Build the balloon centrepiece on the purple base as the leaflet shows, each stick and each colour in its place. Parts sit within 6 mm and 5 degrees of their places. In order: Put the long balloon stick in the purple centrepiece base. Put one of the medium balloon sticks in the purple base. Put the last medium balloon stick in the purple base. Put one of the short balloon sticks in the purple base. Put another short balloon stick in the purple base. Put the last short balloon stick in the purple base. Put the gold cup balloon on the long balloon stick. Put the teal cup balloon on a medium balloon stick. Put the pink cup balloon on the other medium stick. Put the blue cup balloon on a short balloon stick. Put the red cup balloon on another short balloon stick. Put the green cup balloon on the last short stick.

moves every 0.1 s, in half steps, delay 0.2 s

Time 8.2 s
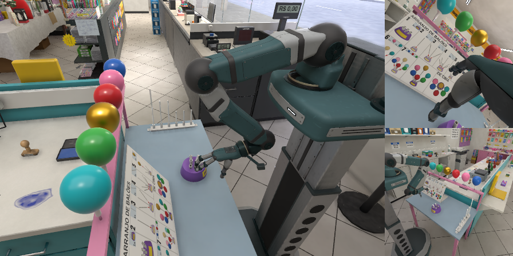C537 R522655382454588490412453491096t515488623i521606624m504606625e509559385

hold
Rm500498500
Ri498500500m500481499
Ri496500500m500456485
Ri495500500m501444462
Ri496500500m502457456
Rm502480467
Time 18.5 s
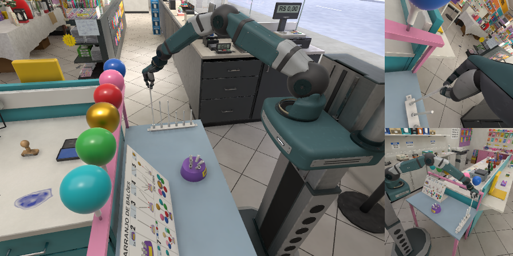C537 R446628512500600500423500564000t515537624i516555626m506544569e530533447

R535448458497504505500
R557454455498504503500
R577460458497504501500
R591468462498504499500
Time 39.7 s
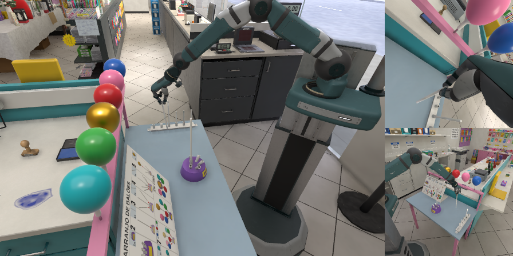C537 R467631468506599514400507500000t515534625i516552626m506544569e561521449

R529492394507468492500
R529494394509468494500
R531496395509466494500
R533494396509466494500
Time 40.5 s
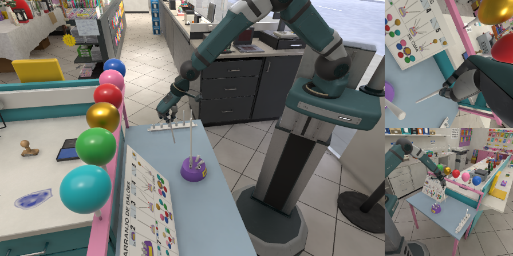C537 R480628427504596529412517456000t515534625i516553626m506544569e566512432

R550506406509466494500
R555510414508468491500
R557518429508472491500
R554526446506478490500
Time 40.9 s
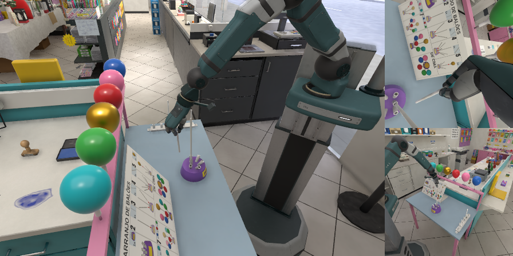C537 R491629404499593537430526434000t515534625i516553626m506544569e570509420

R542536469505486491500
R528542489504492493500
R514542504
R505536510
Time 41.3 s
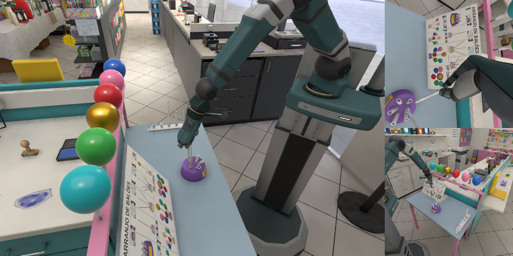C537 R500634396499591541441533426000t515534625i516553626m506544569e571510416

R502522508500502500500
hold
hold
hold
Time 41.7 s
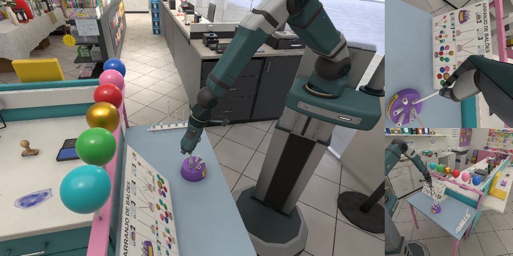C537 R502641397500591542442534426000t515534625i516553626m506544569e568514415

R502500501499502502500
R502500504498504503500
R502500504496506507500
R502500504496508507500
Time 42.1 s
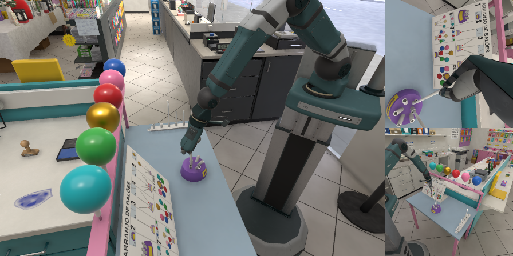C537 R502641397500591541441533426000t515534625i516553626m506544569e568513416

R502502504497506505500
R502506504
R500506504
R500506504
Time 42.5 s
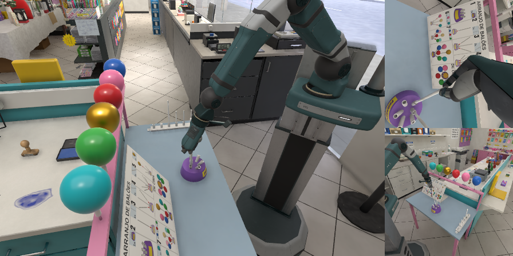C537 R503642398498592539437529428000t515534625i516553626m506544569e569513416

R501506503500502500500
R501508503
R499506502
R499502502
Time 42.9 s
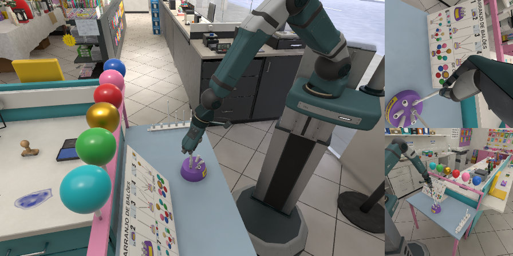C537 R503643398498592539436529428000t515534625i516553626m506544569e568513416

hold
hold
hold
R500504500
R501508503
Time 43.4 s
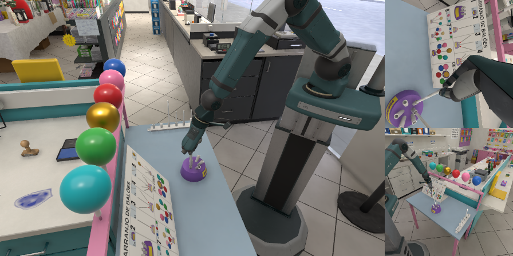C537 R503644399498592539436529428000t515534625i516553626m506544569e568514416

R500510504
R500508504
R501504503
hold
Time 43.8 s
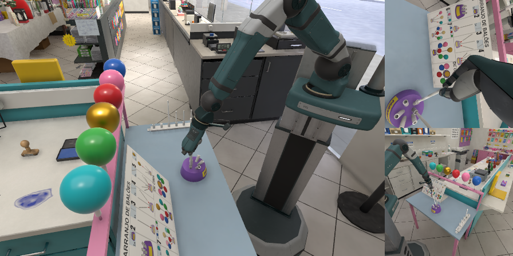C537 R503646399498592539436529428000t515534625i516553626m506544569e567515416

hold
R499502502
R500506504500502500500
R500510504
R501510503
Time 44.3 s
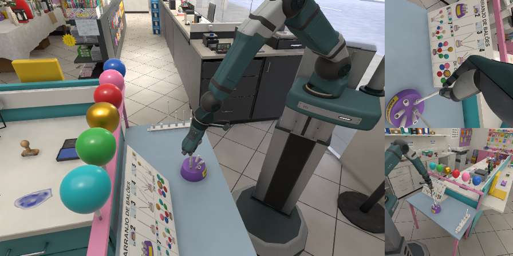C537 R503646400498592539436529429000t515534625i516553626m506544569e566515417

R501508503
R501506503
R501506503
R499504502
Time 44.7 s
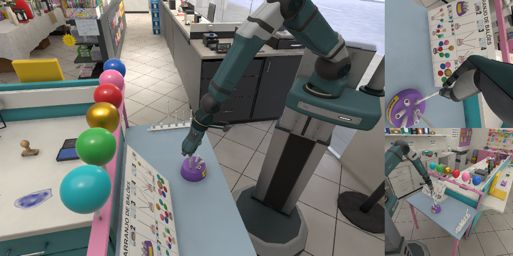C537 R503648401498592539436529429000t515534625i516553626m506544569e565516417

hold
Rt501505499
Rt500502500
Rt500499500i500501500
Rt500497500i499504501
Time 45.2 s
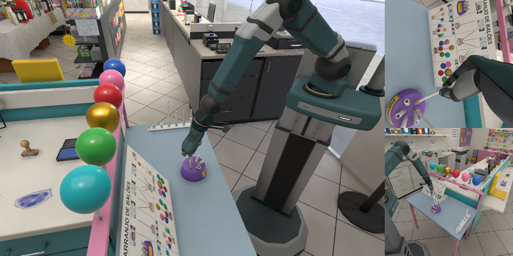C537 R503649401498592539436529429000t515534625i516553626m506544569e565517417

Rt500495500i498509502
Rt500492499i498515500m500500503
Rt501495499i499511499m500500504
Rt501500499i500506498m500500504
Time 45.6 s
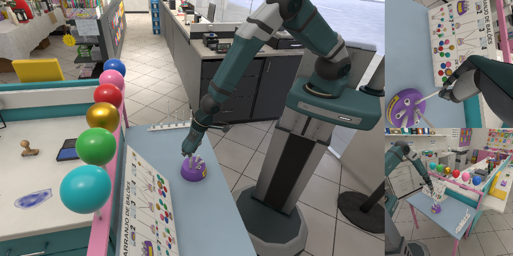C537 R503649401498592539436529429006t515530625i516557627m506544569e565517417

Rt500503500i500501499
Rm500500502
hold
Rt500501500
hold
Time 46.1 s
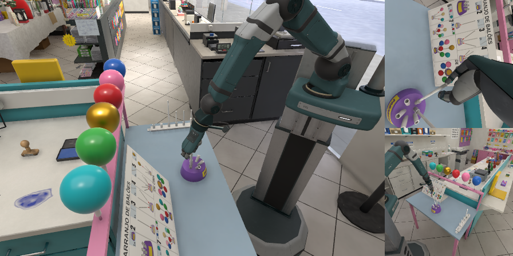C537 R503649401498592539436529429010t515529624i515564625m507544574e565517417

hold
R500482493t500499500i500501500
R499464486500498500500
R495454485
R488452493499502502500
R473454509497510501500
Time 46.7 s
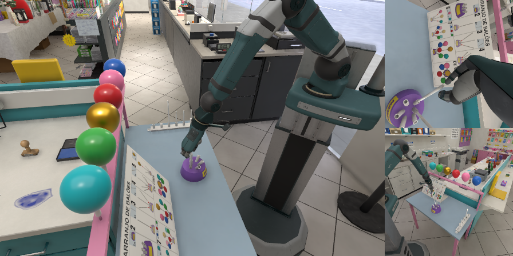C537 R503644399498592539436529428011t515529624i515565625m507544574e568513416

R458460531496518500500
R445466553495526501500
R438472572493532500500
R438480587493534500500
